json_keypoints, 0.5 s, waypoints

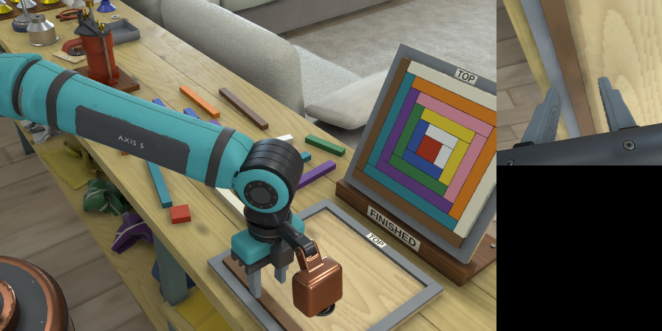R 617 -566 59, 0 0 -100, 99 13 0, 42. Base. Camera 329 -1047 719, 37 71 -60, 88 -47 -1
{"arm": {"points": [617.0, -565.5, 179.1, 586.6, -569.8, 59.0, 647.7, -562.0, 59.1]}, "base": [0.0, 0.0, 0.000]}

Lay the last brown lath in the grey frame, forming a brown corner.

{"arm": {"points": [703.1, -373.3, 193.1, 672.5, -376.3, 73.1, 733.7, -369.9, 73.1]}, "base": [-0.2, 0.1, 0.000]}
